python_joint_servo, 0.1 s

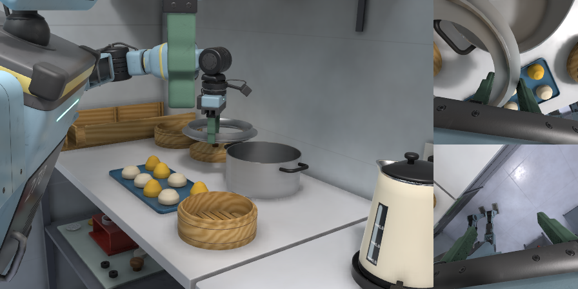R joints 20 125 38 106 -46 106 -144, 342 -362 413, 0 0 -100, 0 -100 0, 110. L joints 121 76 -91 106 93 -95 14, 444 438 141, -1 0 -100, -28 -96 0, 41. Torso joints 429. Base. Camera 336 -792 477, 9 96 -28, 100 -9 2
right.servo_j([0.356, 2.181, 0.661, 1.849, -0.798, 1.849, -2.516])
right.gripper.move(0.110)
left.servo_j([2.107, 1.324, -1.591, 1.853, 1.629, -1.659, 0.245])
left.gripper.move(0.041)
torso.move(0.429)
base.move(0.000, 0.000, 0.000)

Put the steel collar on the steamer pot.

right.servo_j([0.357, 2.180, 0.661, 1.850, -0.798, 1.849, -2.516])
left.servo_j([2.083, 1.179, -1.576, 1.767, 1.618, -1.645, 0.177])
left.gripper.move(0.001)
